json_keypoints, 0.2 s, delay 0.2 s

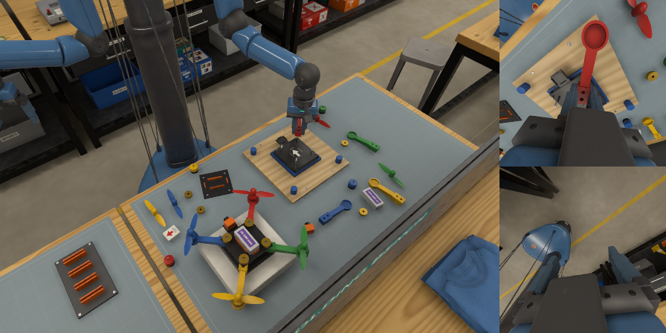R 191 -480 1007, 0 0 -100, -17 -98 0, 94. L 444 373 893, 0 0 -100, 47 88 0, 21. Base. Camera 1148 -80 1720, -58 22 -78, 36 93 0
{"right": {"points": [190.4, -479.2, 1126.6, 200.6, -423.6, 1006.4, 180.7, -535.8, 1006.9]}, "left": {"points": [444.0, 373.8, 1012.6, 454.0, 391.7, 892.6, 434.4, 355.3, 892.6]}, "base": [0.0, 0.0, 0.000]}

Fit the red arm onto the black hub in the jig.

{"right": {"points": [190.3, -479.0, 1126.7, 200.4, -423.4, 1006.5, 180.6, -535.7, 1006.9]}, "left": {"points": [443.7, 374.3, 1002.0, 448.7, 382.9, 882.0, 439.2, 365.3, 882.0]}}
